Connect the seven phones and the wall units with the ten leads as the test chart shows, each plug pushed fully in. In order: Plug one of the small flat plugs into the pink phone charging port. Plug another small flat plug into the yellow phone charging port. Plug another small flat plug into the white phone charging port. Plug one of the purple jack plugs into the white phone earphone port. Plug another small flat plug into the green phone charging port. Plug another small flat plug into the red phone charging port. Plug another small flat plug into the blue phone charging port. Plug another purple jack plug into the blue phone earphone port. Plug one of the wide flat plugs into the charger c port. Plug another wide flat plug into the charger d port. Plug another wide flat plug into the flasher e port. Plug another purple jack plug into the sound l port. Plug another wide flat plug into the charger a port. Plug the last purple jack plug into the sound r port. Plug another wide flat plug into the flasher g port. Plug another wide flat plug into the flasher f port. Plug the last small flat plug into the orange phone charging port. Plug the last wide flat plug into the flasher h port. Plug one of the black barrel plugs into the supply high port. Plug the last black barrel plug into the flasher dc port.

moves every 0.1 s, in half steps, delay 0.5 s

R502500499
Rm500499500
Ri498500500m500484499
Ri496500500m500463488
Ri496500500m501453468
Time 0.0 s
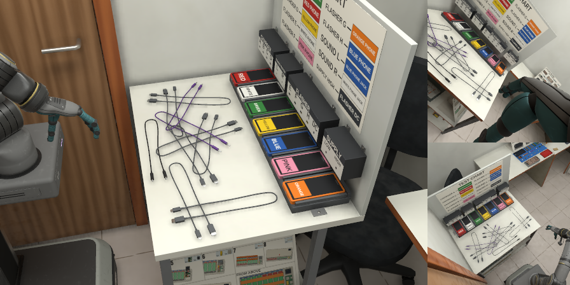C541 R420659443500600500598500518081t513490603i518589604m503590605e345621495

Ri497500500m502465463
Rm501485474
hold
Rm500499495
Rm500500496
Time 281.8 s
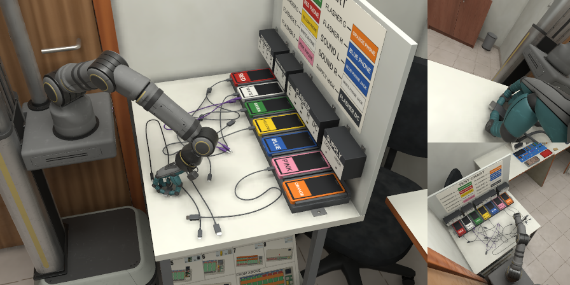C541 R464739472495598480403500526005t515526590i515550591m506538553e430654502

Rt500498500i500501500
Rt500497500i500502499
Rt500497500i500502499
Rt499493501i499509500m500499503
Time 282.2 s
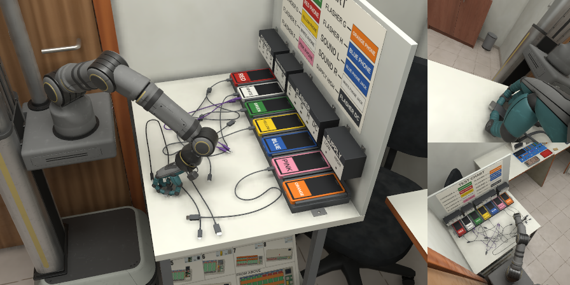C541 R464739472495598480403500526006t515526590i515550591m506538553e430654502

Rt499495500m500499506
Rt499497500m500498506
Rm500500505
R500494500m500500504
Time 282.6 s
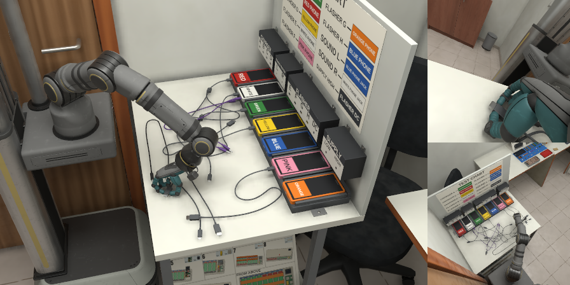C541 R464739472495598480403500526009t515523590i515552591m506538553e430654502

R500484500
R500466500
R500446500
R500442500
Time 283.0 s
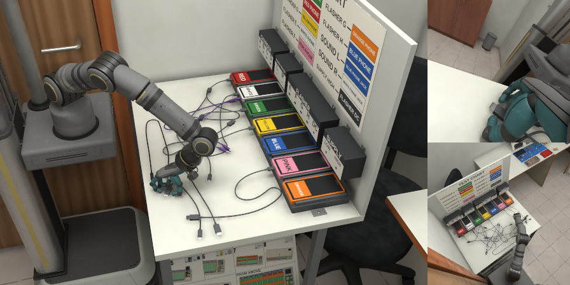C541 R464739472495598480403500526018t514518590i514560592m506536558e430654502

R500460500
hold
hold
R501498502
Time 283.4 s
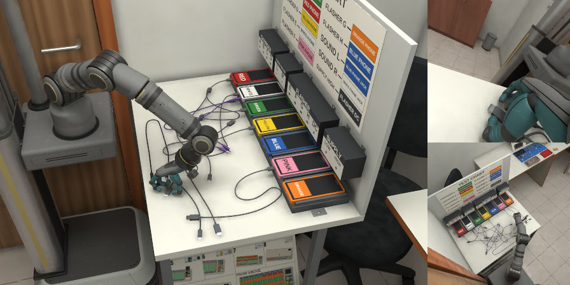C541 R464737472495598480403500526018t514518590i514561592m506536562e430653503

hold
hold
hold
hold
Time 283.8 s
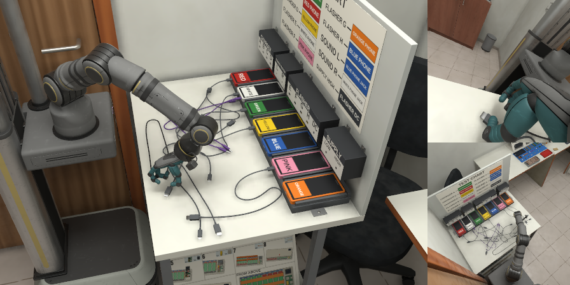C541 R464729472495598480403500526018t514518590i514561592m506536562e428649504

hold
hold
hold
hold
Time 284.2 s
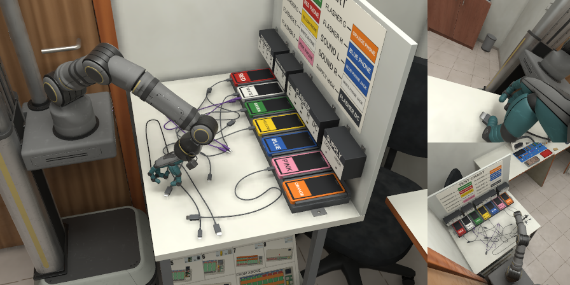C541 R464729472495598480403500526018t514518590i514561592m506536562e428649504

hold
hold
hold
hold
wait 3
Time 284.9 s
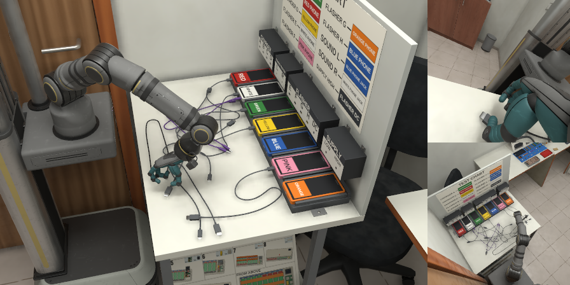C541 R464729472495598480403500526018t514518590i514561592m506536562e428649504

hold
hold
hold
R502466499
R500430500
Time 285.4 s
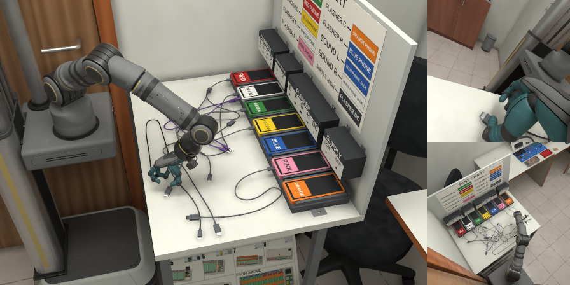C541 R464729472495598480403500526018t514518590i514561592m506536562e428649504

R500404500
R500398500
R500398500
R500404500
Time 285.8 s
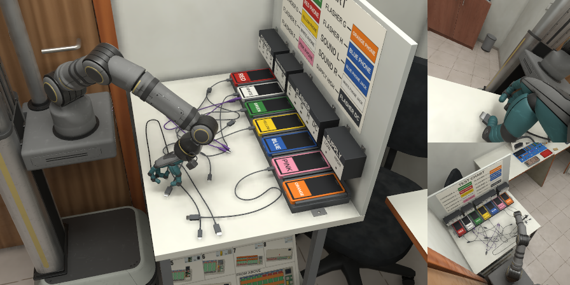C541 R464729472495598480403500526018t514518590i514561592m506536562e428649504

R500434500
hold
R501490502
hold
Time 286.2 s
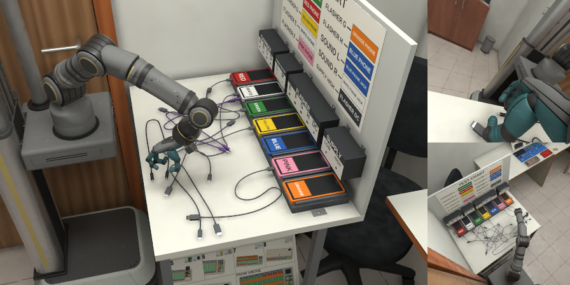C541 R464711472495598480403500526018t514518590i514561592m506536562e424643507

hold
R500500500
B500497500
B500486500
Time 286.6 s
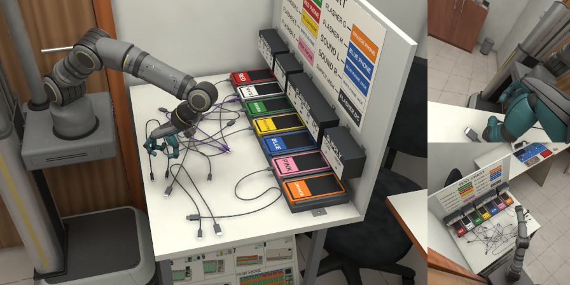C541 R464703472495598480403500526018t514518590i514561592m506536562e423641508

B500471500
B500457500
B500448500
B500445501
B500449501
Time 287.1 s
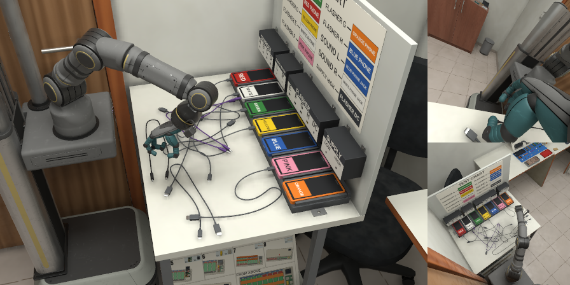C541 R464702472495598480403500526018t514518590i514561592m506536562e423641508

B500459500
B500473500
hold
hold
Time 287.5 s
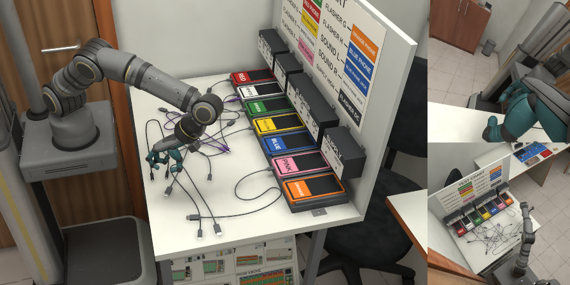C541 R467703455495598480403500526018t514518590i514561592m506536562e426641491

B500500500
R502502504t500503500i500497500
R509508522496498502500t500502500i500498500
R521512554490494502500t500505499i500495499m500500499
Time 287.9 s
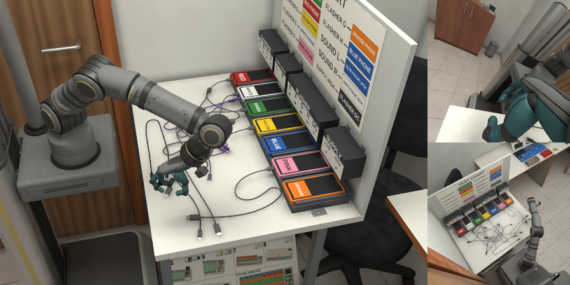C541 R472703437495598481403500526018t514518590i514561592m506536562e430641474

R534516590484490503500t500502500i500499500m500500501
R544518612480488504500t500503499i501496499m500500499
R548520627480488504500t500499500i500500501m500500501
R549522629480488504500t500501500i500497500
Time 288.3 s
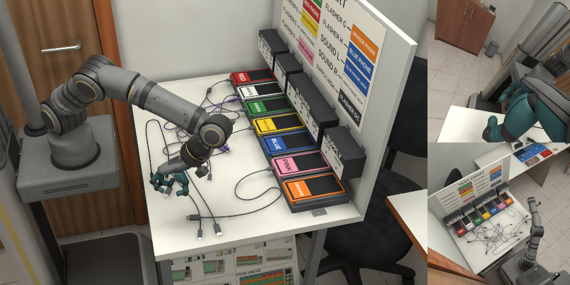C541 R471703437495598480403500526017t514518591i514560592m506536562e430641474

R549530629480488504500t500500501i499501501
R547538625482488503500i500501500
R546552622481490502500
R543564614483490501500
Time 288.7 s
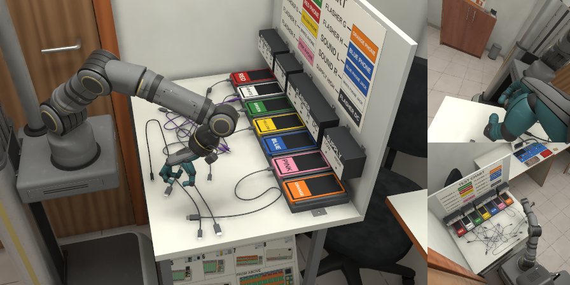C541 R477705450494596472402500521012t514522590i514556591m506536562e433640479

R539580605485492500500
R533590592489492500500
R526586571
R519570549
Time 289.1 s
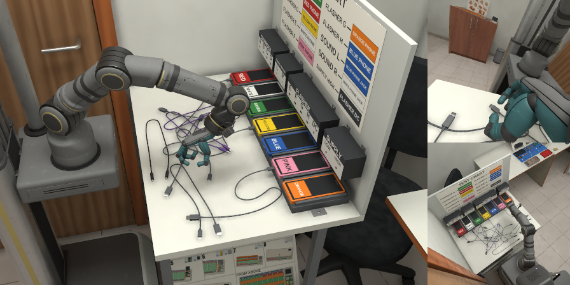C541 R486711475494591459401500513011t514523591i514556592m506536563e443645490

R509544527
hold
hold
hold
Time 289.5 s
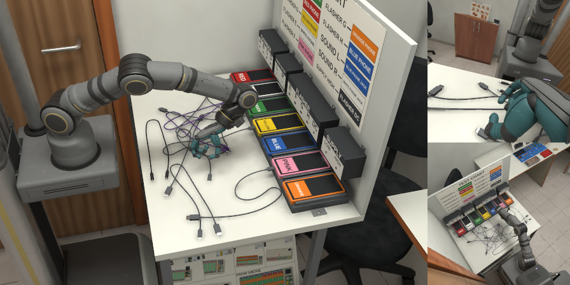C541 R492723491496587451400500509011t514522591i514557592m506536563e450654497

R501498497500500500500
hold
hold
R500500500
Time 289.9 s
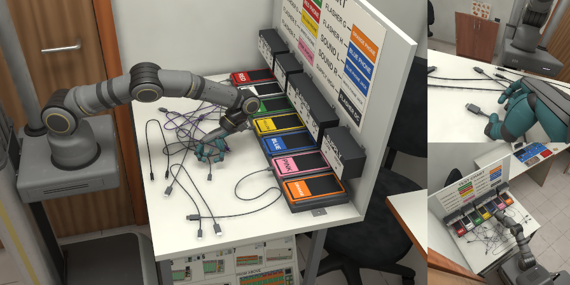C541 R495732497496587450400500508011t514522591i514557592m506536563e454662501

hold
R501502491
R500504474
R500510459
R498516451
R499524457
R498528470
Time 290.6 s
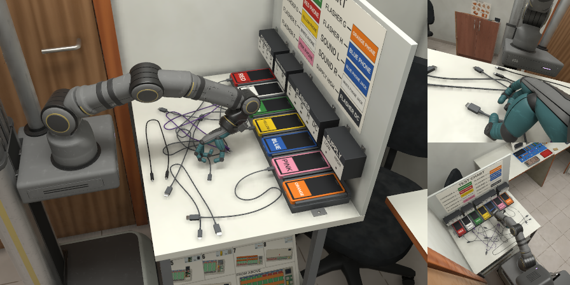C541 R495732497496587450400500507011t514522591i514557592m506536563e454662501

R499526483
R499522492
R500516496
hold
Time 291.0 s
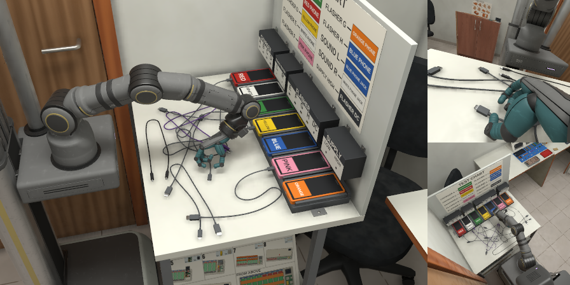C541 R495734490496587450400500508011t514522591i514557592m506536563e454663498

Rt500499500
hold
hold
hold
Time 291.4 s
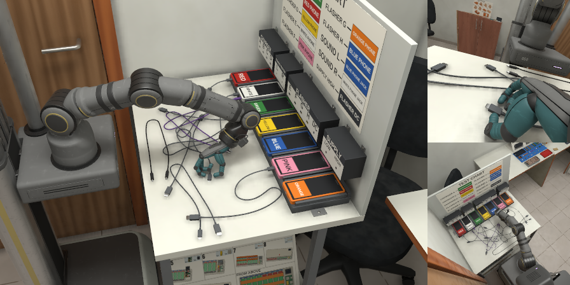C541 R495739487496587450400500508011t514522591i514557592m506536563e455664497

Rt500502501i500498501
Rt500504501i500496501
Ri500495500
Rt500504500i500495500
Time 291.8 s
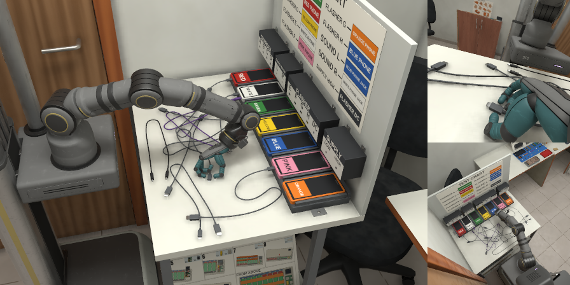C541 R495739487496587450400500507011t514522590i515556591m506536563e455664497

Ri501495500
Ri500495500
Rt499502500i500495500
Rt499501499i500498499m500500499
Rt500508496i501493495m500500498
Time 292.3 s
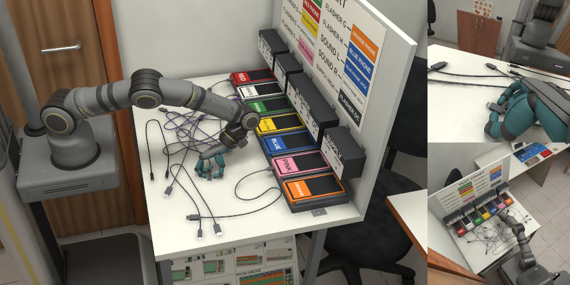C541 R495739487497587450400500507007t515525591i515552591m506536563e455664497

Rt501514492i503488491m500500497
R500502500t501515492i503487491m500500497
Rt501516492i503485491m500500497
Rm500500497
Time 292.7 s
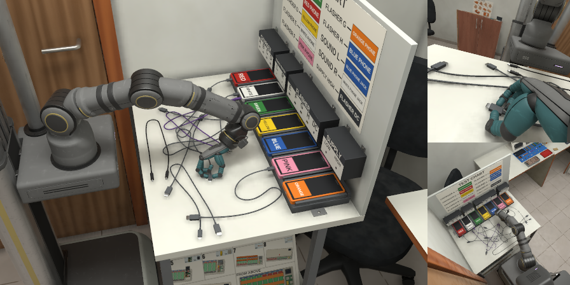C541 R495739487496587450400500508003t515527591i515548592m506536563e455665497

R500496500
R500490500m500500497
R500480500t501514492i502486491
R500470500t501510495i502490494m500500498
